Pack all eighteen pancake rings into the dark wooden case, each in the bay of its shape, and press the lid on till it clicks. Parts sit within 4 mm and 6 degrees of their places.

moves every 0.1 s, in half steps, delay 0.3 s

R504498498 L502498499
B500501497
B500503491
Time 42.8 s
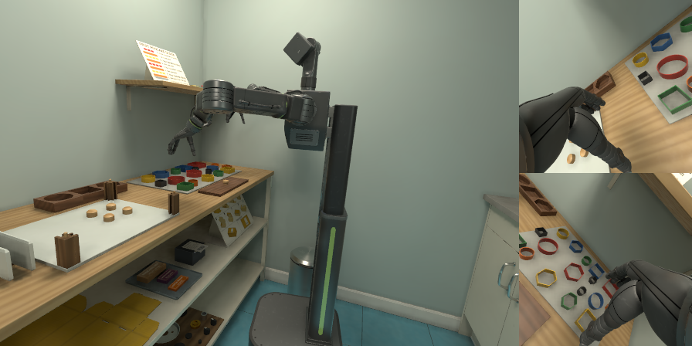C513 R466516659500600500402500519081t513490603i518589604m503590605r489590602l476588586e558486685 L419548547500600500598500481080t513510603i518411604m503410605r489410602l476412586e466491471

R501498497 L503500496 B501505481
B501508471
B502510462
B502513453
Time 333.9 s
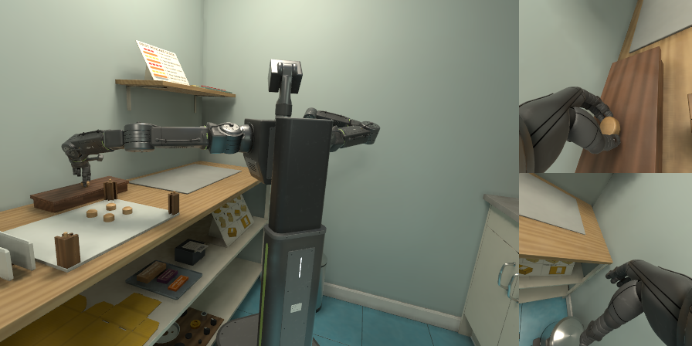C513 R554545635500600500461500592081t513490603i518589604m503590605r489590602l476588586e634517590 L321584534494600504540507409024t513481605i520444605m506443605r491464547l482465543e399528485

L501504502496500496500
L501504502496500496500
L502504499496500496500
L502500499t502484496
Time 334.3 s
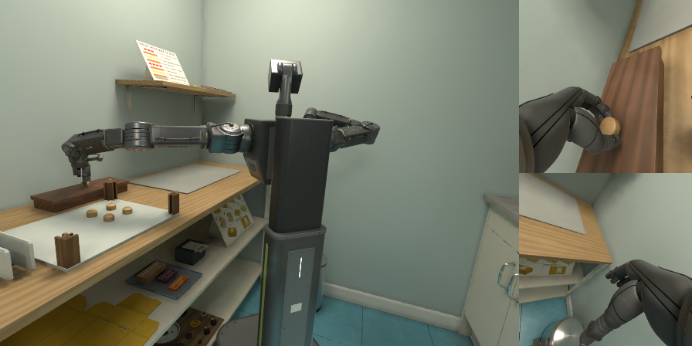C513 R554545635500600500461500592081t513490603i518589604m503590605r489590602l476588586e634517590 L320584534495600503540505409024t513481605i520444605m506443605r491464547l482465543e398527488

hold
hold
hold
L504504498
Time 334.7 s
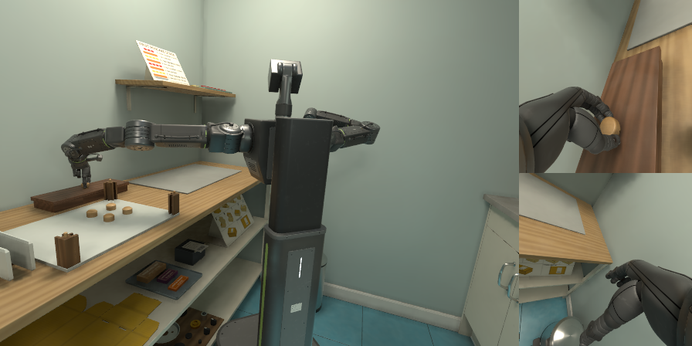C513 R554545635500600500461500592081t513490603i518589604m503590605r489590602l476588586e634517590 L320585534498600501540502408024t513481605i520444605m506443605r491464547l482465543e398526490

L504510498
L504516498
L502520499
L502522499
L502522499
L499520498
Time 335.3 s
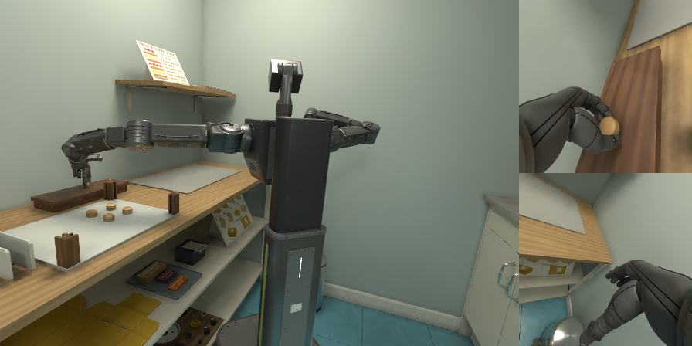C513 R554545635500600500461500592081t513490603i518589604m503590605r489590602l476588586e634517590 L321586534497600501540502409024t512481605i520445605m505443605r491464547l482465543e397526491

L500516500
hold
hold
L497508499
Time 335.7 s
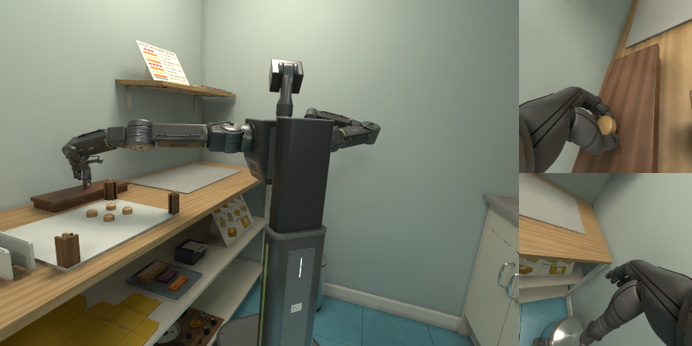C513 R555545634500600500461500592081t513490603i518589604m503590605r489590602l476588586e634517590 L321588534498600501540501409023t512480604i520445605m506443605r491464547l482465543e397527493

L499500498
L499496498
L500490500
L500490500
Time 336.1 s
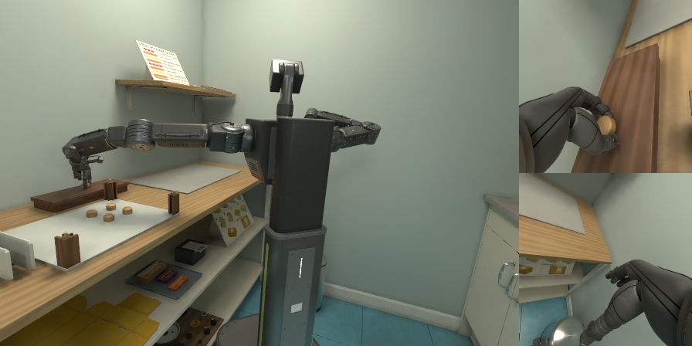C513 R555545634500600500461500592081t513490603i518589604m503590605r489590602l476588586e634517590 L321588534498600500540501408023t512480604i520446605m506443605r491464547l482465543e397527492

Lt500485496
hold
hold
hold
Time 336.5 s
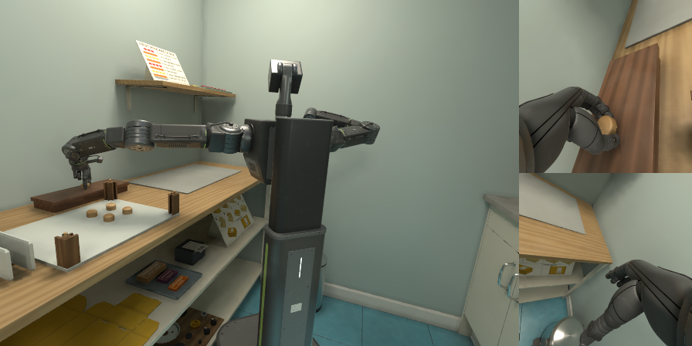C513 R554545635500600500461500592081t513490603i518589604m503590605r489590602l476588586e634517590 L321587534498600500540501408023t513480604i520446605m506443605r491464547l482465543e397527491

L504494498500500500500
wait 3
L504496498
hold
hold
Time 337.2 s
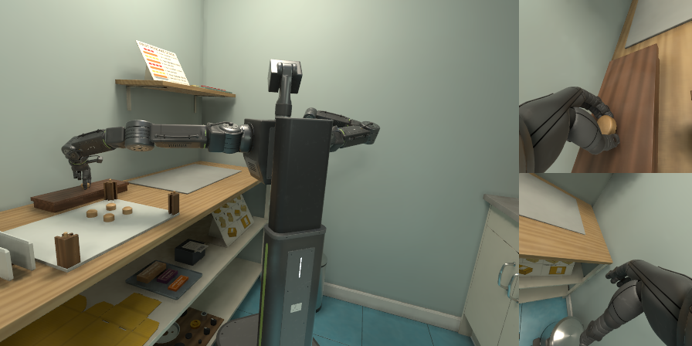C513 R554545635500600500461500592081t513490603i518589604m503590605r489590602l476588586e634517590 L321587534498600500540501408024t512480604i520445605m506443606r491464547l482465543e397527491

hold
Lt500490498i499504499m500505498
Lt500497500i500501500m500502500
Lt500501500i500499500m500499500
Lt500502500i500499500m500499500
Lt500502500i500498500m500498500
Lt500502500i500498500m500498500
Lt500506500i500492500m500493500r500500501l500500501
Lt500511500i500487500m500486499r500501503l500501503
Lt500509500m500489499
Lm500494499r500501505l501501505
Ll500500503
Lm500501500r500500503
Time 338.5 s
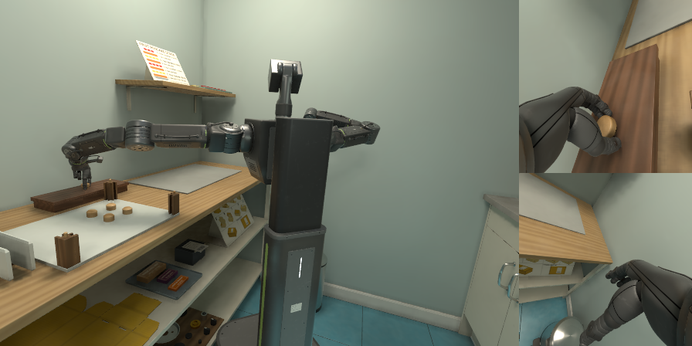C513 R554545635500600500461500592081t513490603i518589604m503590605r489590602l476588586e634517590 L321587534498600500540501408043t512489604i520434606m506432606r491465549l482466544e397527491

L502494499r500500502l500500501
L502480499501500502500
L500460500r500500502l501500501
L500436500
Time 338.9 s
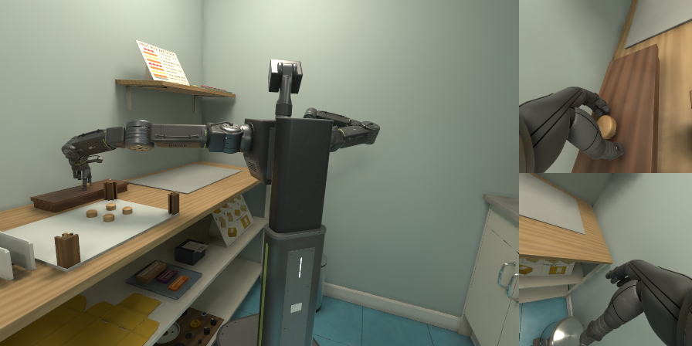C513 R554545635500600500461500592081t513490603i518589604m503590605r489590602l476588586e634517590 L321587534498600500540501408050t512492604i520430605m506429605r491466553l481466548e397527491

L504420498
L510410497r500501501l500501501
L517412494
L521422492
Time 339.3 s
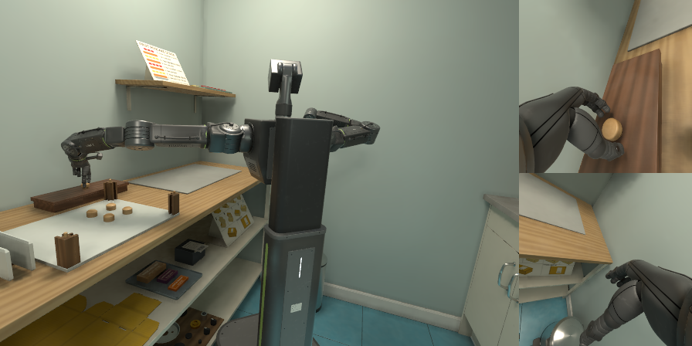C513 R554545635500600500461500592081t513490603i518589604m503590605r489590602l476588586e634517590 L320581534497600501540502408050t512492604i520430605m506429605r491466555l482466549e398526488

L521440489
L516464492
L511482495
hold
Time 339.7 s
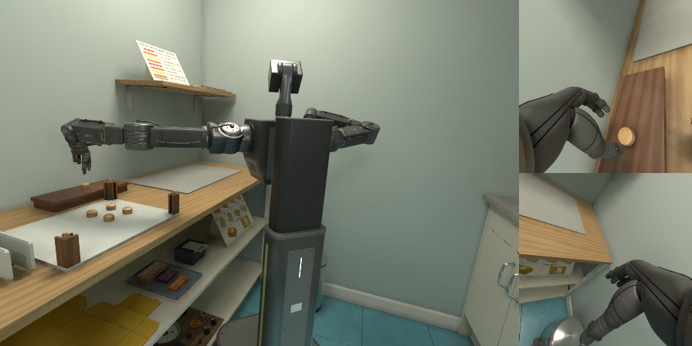C513 R554545635500600500461500592081t513490603i518589604m503590605r489590602l476588586e634517590 L323567534497600501540502408050t512492604i520430605m506429605r491467556l482467550e400527483

hold
L502498499
hold
hold
